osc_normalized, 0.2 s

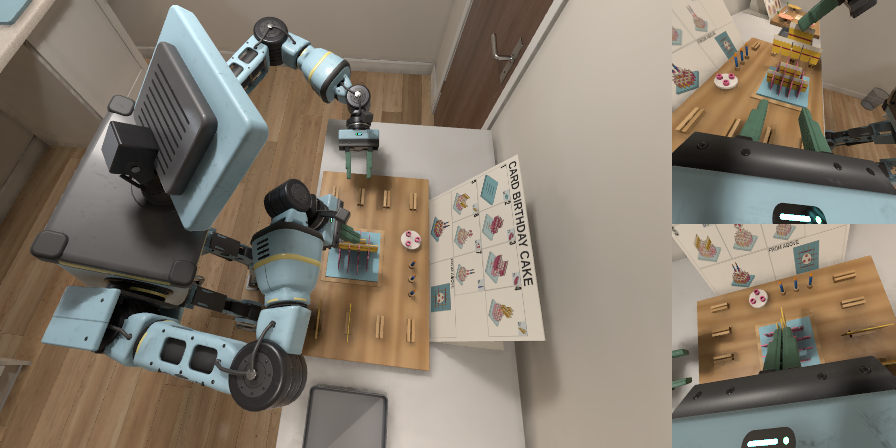R 492 13 190, 65 0 -76, 0 -100 0, 1. L 485 224 140, 10 -92 -38, -99 -11 -1, 44. Base. Camera 501 -273 898, -7 41 -91, 99 12 -3

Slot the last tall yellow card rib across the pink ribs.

[0.005, -0.002, -0.024, -0.006, -0.012, 0.000, 1.00, 0.000, 0.000, 0.000, 0.000, 0.000, 0.000, 0.20, 0.000, 0.000, 0.000]
